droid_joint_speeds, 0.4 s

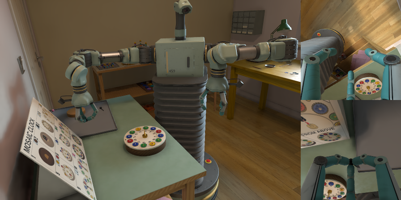R joints 98 60 -98 90 -121 108 1, 508 -408 903, 0 -1 -100, -100 9 0, 10, tips 0 -13 132, 11 6 132, -11 6 132. L joints 103 45 -94 122 -114 108 68, 410 188 947, 0 0 -100, 90 44 0, 80, tips 0 48 147, 42 -24 147, -41 -24 146. Torso joints 295. Base. Camera 1308 112 1368, -89 -22 -39, -21 97 -6

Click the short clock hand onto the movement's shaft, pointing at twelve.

[0.07, -0.26, -0.10, 0.21, 0.12, -0.11, -1.21, 1.00, 0.000, 0.002, -0.003, -0.005, -0.003, -0.005, 0.005, -0.003, -0.005, 0.00, 0.00, 0.00, 0.00, 0.00, 0.00, 0.00, 0.44, 0.000, 0.000, 0.000, 0.000, 0.000, 0.000, 0.000, 0.000, 0.000, 0.000, 0.000, 0.000, 0.000]
